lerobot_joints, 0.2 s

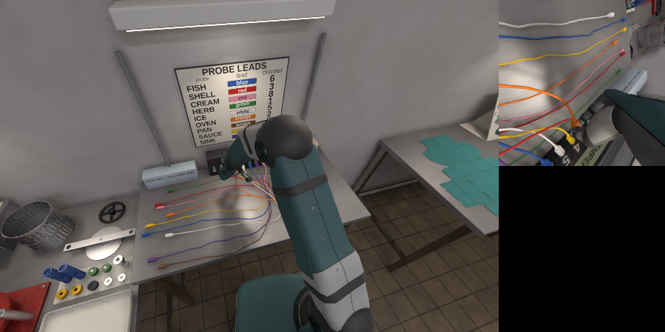R joints -26 40 103 8 -90, 607 233 957, 62 -36 -69, -9 85 -52, 0, tips 19 38 124, 16 59 126, 7 45 62. Torso joints 710. Base. Head 0 48. Camera 19 172 1661, 67 -1 -74, -1 -100 0
{"j1.pos": -26.3, "j2.pos": 40.1, "j3.pos": 102.7, "j4.pos": 7.7, "j5.pos": -90.1, "grip.pos": 0, "thumb_x.pos": 18.6, "thumb_y.pos": 38.3, "thumb_z.pos": 124.0, "index_x.pos": 15.6, "index_y.pos": 59.2, "index_z.pos": 126.0, "middle_x.pos": 6.8, "middle_y.pos": 45.3, "middle_z.pos": 62.0, "t1.pos": 710.5, "forward.pos": 0.0, "left.pos": 0.0, "turn_left.pos": 0.0, "pan.pos": -0.5, "tilt.pos": 48.1}

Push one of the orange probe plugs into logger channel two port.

{"j1.pos": -29.4, "j2.pos": 46.5, "j3.pos": 97.2, "j4.pos": 8.2, "j5.pos": -93.4, "grip.pos": 0, "thumb_x.pos": 22.0, "thumb_y.pos": 70.1, "thumb_z.pos": 108.0, "index_x.pos": 22.3, "index_y.pos": 25.9, "index_z.pos": 108.9, "middle_x.pos": 6.7, "middle_y.pos": 45.3, "middle_z.pos": 62.0, "t1.pos": 710.5, "forward.pos": 0.0, "left.pos": 0.0, "turn_left.pos": 0.0, "pan.pos": -0.5, "tilt.pos": 48.0}
